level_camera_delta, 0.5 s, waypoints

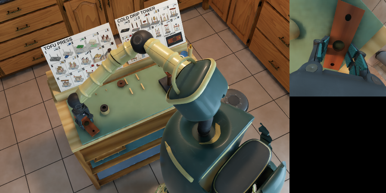R -446 1590 881, 1 100 -1, -74 0 -67, 57. Base. Camera 1627, -5 83 55, 100 6 0

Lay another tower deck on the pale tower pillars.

R537439515500490500489 B500500500
